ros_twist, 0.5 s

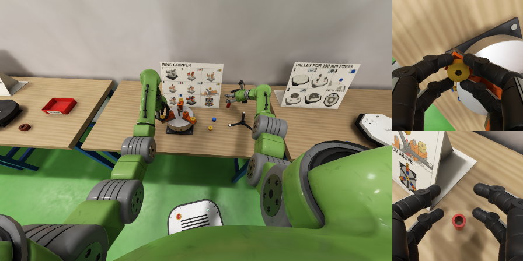R 754 -395 104, 71 34 -62, 42 -91 0, 40, tips 18 -28 147, 18 28 147, -18 28 146, -18 -28 147. L 634 76 135, 0 0 -100, 73 -68 0, 11, tips 19 14 146, 18 -13 146, -18 -12 146, -18 11 145. Base. Camera 105 -17 732, 55 -11 -83, -21 -98 0

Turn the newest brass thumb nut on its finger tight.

right_twist: {linear: {x: 0.000, y: 0.000, z: 0.000}, angular: {x: 0.00, y: 0.00, z: 0.00}}
right_gripper: {position: 0.040}
right_thumb: {thumb_x: 0.000, thumb_y: 0.000, thumb_z: 0.000}
right_index: {index_x: 0.000, index_y: 0.000, index_z: 0.000}
right_middle: {middle_x: 0.000, middle_y: 0.000, middle_z: 0.000}
right_ring: {ring_x: 0.000, ring_y: 0.000, ring_z: 0.000}
left_twist: {linear: {x: 0.000, y: 0.001, z: 0.009}, angular: {x: 0.00, y: 0.00, z: 0.34}}
left_gripper: {position: 0.020}
left_thumb: {thumb_x: 0.001, thumb_y: 0.000, thumb_z: 0.000}
left_index: {index_x: 0.000, index_y: -0.003, index_z: 0.000}
left_middle: {middle_x: 0.000, middle_y: -0.003, middle_z: 0.000}
left_ring: {ring_x: 0.000, ring_y: 0.010, ring_z: 0.002}
cmd_vel: {linear: {x: 0.000, y: 0.000}, angular: {z: 0.000}}
